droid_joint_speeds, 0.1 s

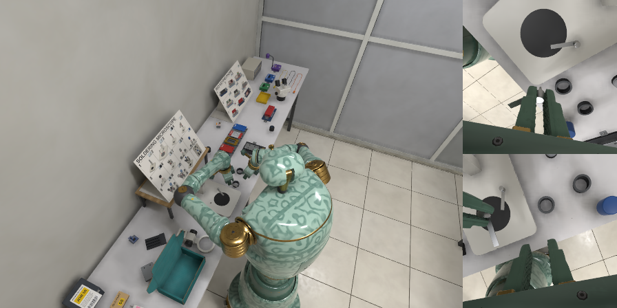R joints 57 40 -60 134 100 -130 -73, 392 -140 182, 29 8 -95, 29 -96 0, 22. L joints 88 9 -94 88 115 -91 -6, 436 -49 157, -7 -16 -98, 93 -37 -1, 11. Torso joints 340. Base. Camera -278 559 1443, 50 -44 -75, -65 -76 1

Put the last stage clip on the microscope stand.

[-0.03, 0.02, 0.03, -0.02, -0.02, 0.03, -0.07, 0.80, -0.01, -0.03, 0.00, -0.06, 0.01, -0.01, -0.02, 1.00, 0.000, 0.036, -0.105, 0.52]
